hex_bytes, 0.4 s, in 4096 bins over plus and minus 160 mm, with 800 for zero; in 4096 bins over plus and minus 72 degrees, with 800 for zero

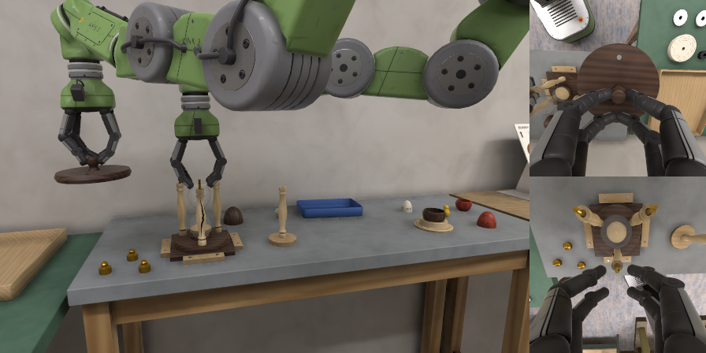R -142 154 735, 1 100 0, 97 -1 23, 29, tips 18 -23 146, 18 21 146, -18 21 146, -18 -21 146. L -340 95 688, 0 100 0, -97 0 -23, 15, tips 19 16 146, 18 -15 146, -18 -7 143, -18 4 143. Base. Camera 334, 0 20 98, 100 1 0

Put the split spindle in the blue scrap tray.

8018068F78077FB7F2DB08008568068007E280C8007E280C80082780D800800800800800800FE2800800800800800800800800800800800800800800800
